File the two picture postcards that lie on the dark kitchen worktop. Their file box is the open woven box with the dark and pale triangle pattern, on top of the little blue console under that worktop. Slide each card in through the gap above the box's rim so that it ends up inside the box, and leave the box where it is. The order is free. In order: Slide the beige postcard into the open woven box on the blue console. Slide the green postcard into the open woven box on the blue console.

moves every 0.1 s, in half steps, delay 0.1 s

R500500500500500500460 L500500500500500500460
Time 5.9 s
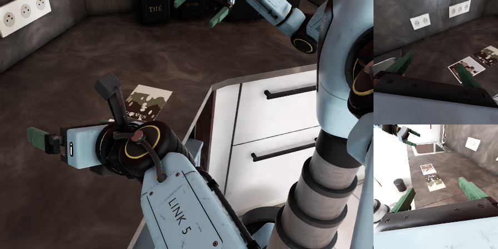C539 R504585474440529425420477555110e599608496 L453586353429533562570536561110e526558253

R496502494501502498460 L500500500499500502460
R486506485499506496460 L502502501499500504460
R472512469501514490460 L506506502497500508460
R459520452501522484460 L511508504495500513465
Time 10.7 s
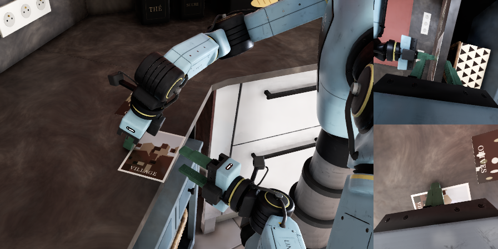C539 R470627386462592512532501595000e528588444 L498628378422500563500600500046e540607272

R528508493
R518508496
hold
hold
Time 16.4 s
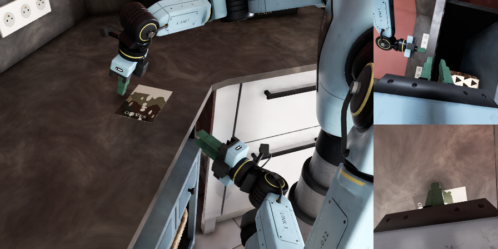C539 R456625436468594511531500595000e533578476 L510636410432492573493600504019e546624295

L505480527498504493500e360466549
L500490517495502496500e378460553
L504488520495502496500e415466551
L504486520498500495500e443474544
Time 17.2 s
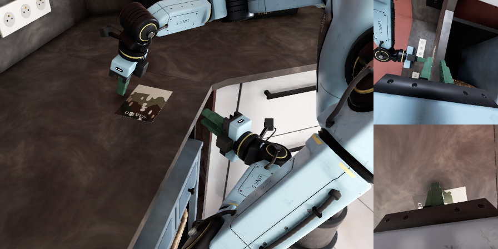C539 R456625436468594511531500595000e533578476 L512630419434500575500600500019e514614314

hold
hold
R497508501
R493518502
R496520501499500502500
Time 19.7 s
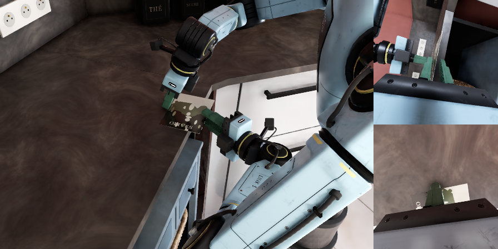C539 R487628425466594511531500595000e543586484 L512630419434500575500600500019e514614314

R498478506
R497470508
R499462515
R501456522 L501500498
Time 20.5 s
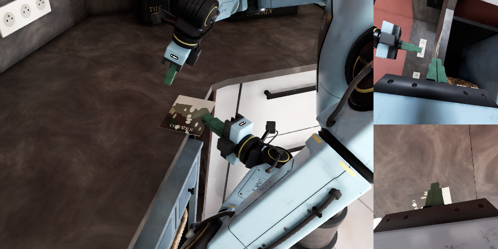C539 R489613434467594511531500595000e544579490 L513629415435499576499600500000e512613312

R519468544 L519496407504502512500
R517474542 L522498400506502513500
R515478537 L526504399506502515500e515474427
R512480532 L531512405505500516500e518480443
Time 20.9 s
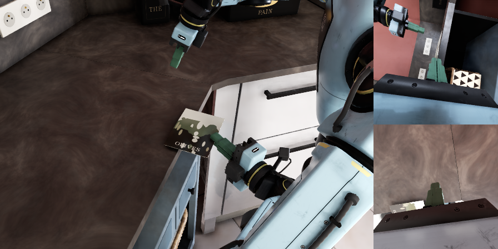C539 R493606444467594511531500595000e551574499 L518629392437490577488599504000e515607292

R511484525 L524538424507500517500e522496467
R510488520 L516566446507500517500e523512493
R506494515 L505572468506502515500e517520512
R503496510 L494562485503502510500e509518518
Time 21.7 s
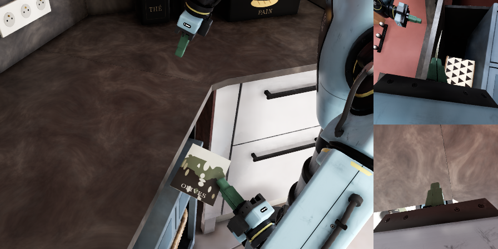C539 R495603449467594511531499595000e555572503 L520647378442476578474596510000e520610291

hold
hold
R500500500500500500540 L484500503500498500500
R500500500500500500540 L463502504499496502500
R500500500500500500540 L435502505501496503500
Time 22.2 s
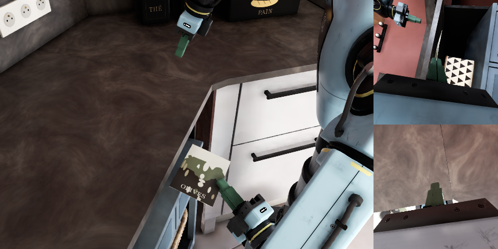C539 R495603449467594511531499595002e555572503 L519647378441477577474596509000e520610291

R500500500500500500540 L413502508501494504500e471484509
R500500500500500500540 L399500510501492504500e468484514
R500500500498500499540 L399500510501492504500e471486516
R500500500498500499540 L404500509501492504500e476488515
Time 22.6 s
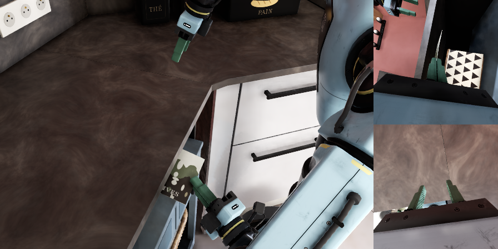C539 R495603449467594511531499595059e555572503 L502647380438474575471595509000e514607293

R500500500500500500536 L411500507501494504500e479490518
L426500506501494503500
L443496506
L463498504500496500500
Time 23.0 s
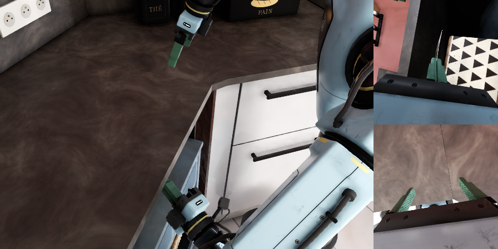C539 R495602449467594511531500595110e555572503 L483647382436471571467594509000e510605296

L477498500
L491500501
hold
hold
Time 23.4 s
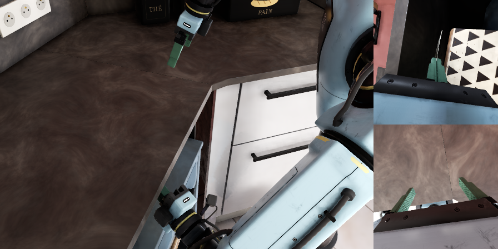C539 R495603449467594511531500595110e555572503 L477646383435471570467594508000e509604297

hold
L500500500500500500519
hold
hold
hold
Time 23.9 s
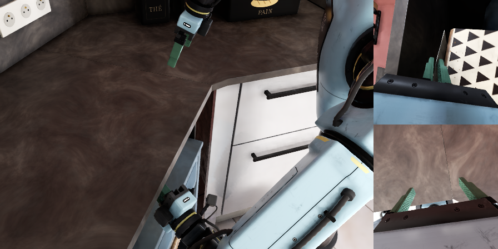C539 R495603449467594511531500595110e555572503 L477646383435471570467594508018e509605297

L508500496
L520500492
L543500485
L569500477
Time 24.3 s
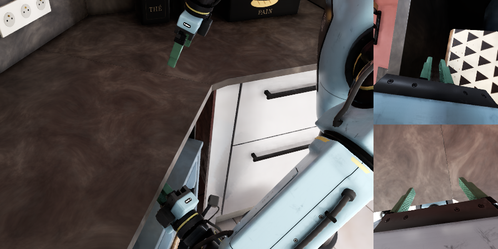C539 R495603449467594511531500595110e555572503 L479646382435471570467594508019e510605296

L581500473e522508478
L577498474e520508484
L560498480e517508487
L541500486
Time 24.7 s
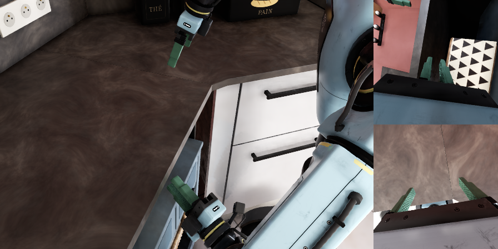C539 R495603449467594511531500595110e555572503 L496646376435472570467594508019e515607291

L522500493
L508500496
hold
hold
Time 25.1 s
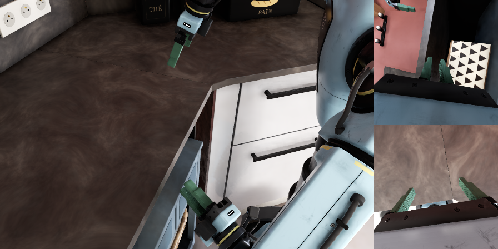C539 R495603449467594511531500595110e555572503 L500646375435471570467594508019e516607290

hold
hold
hold
hold
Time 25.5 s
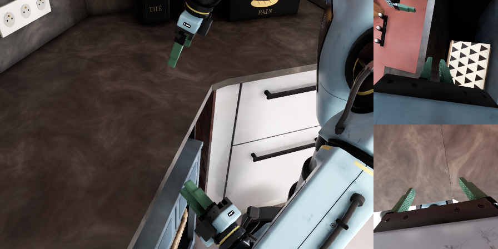C539 R495603449467594511531500595110e555572503 L500646375435471570467594508019e516607290

hold
hold
hold
hold
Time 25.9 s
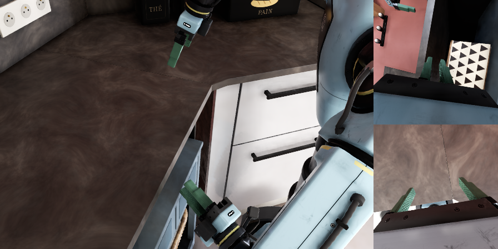C539 R495603449467594511531500595110e555572503 L500646375435471570467594508019e516607290

done
